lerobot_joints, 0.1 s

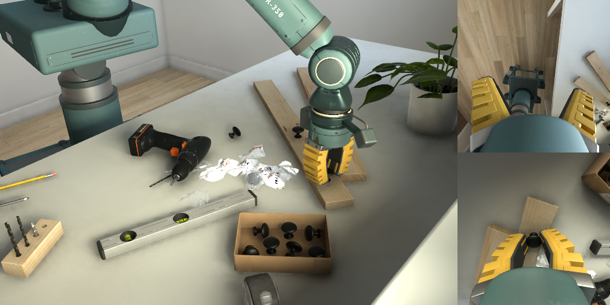R joints 94 55 28 68 -38 45 -147, 178 -771 739, 0 0 -100, -100 0 0, 21. L joints -33 40 -7 96 -16 55 38, 521 -38 1020, 0 0 -100, 0 -100 0, 87. Torso joints 96. Camera -344 -1232 1184, 49 71 -51, 81 -59 -5
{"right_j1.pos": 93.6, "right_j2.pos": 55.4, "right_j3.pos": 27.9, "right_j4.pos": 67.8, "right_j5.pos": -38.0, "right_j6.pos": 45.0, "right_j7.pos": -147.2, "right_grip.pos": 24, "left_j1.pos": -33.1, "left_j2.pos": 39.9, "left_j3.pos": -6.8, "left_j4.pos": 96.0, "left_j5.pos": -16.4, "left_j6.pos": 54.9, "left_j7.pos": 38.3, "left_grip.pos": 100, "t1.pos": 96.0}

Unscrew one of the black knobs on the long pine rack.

{"right_j1.pos": 94.3, "right_j2.pos": 55.7, "right_j3.pos": 29.2, "right_j4.pos": 67.9, "right_j5.pos": -39.5, "right_j6.pos": 45.3, "right_j7.pos": -154.1, "right_grip.pos": 46, "left_j1.pos": -33.1, "left_j2.pos": 39.9, "left_j3.pos": -6.8, "left_j4.pos": 96.0, "left_j5.pos": -16.4, "left_j6.pos": 54.9, "left_j7.pos": 38.3, "left_grip.pos": 100, "t1.pos": 96.0}
